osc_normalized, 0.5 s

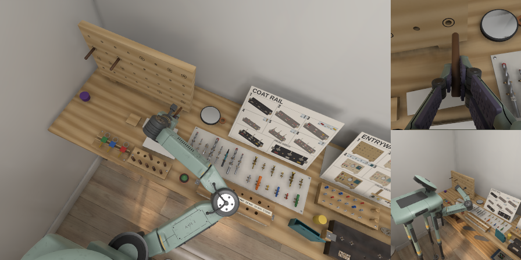R 780 130 128, 62 2 -79, -11 -99 -11, 10. Base. Camera 358 -109 1100, 39 12 -92, 43 -90 7

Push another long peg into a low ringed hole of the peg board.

[0.130, 0.014, 0.004, -0.167, -0.167, 0.168, 1.00, 0.000, 0.000, 0.000]
